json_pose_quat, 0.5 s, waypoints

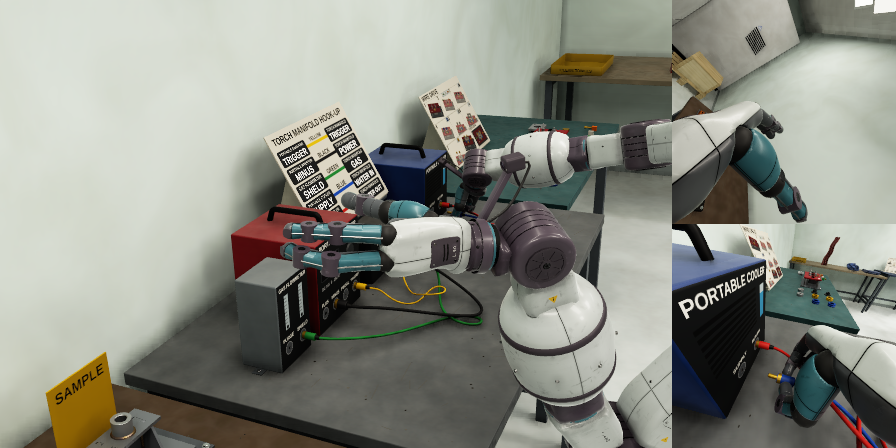R 552 -980 40, 36 -14 -92, -39 -92 -1, 2, tips 23 41 133, 27 71 135, 9 56 78. L 693 376 548, 95 -31 10, -31 -95 -2, 119, tips 21 14 152, 30 -130 154, 6 -130 154. Base. Camera 531 1241 881, 16 -92 -36, -99 -16 -4
{"right": {"position": [0.552, -0.980, 0.040], "rotation": [0.036, 0.960, -0.193, 0.197], "gripper": 0.002, "thumb": [0.023, 0.041, 0.133], "index": [0.027, 0.071, 0.135], "middle": [0.009, 0.056, 0.078]}, "left": {"position": [0.693, 0.376, 0.548], "rotation": [0.110, 0.663, -0.112, 0.732], "gripper": 0.119, "thumb": [0.021, 0.014, 0.152], "index": [0.030, -0.130, 0.154], "middle": [0.006, -0.130, 0.154]}, "base": [0.000, 0.000, 0.000]}

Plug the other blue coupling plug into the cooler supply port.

{"right": {"position": [0.572, -0.988, 0.037], "rotation": [0.032, 0.966, -0.179, 0.187], "gripper": 0.000, "thumb": [0.025, 0.051, 0.129], "index": [0.029, 0.062, 0.131], "middle": [0.009, 0.056, 0.077]}, "left": {"position": [0.693, 0.376, 0.547], "rotation": [0.112, 0.662, -0.114, 0.733], "thumb": [0.021, 0.013, 0.152]}}
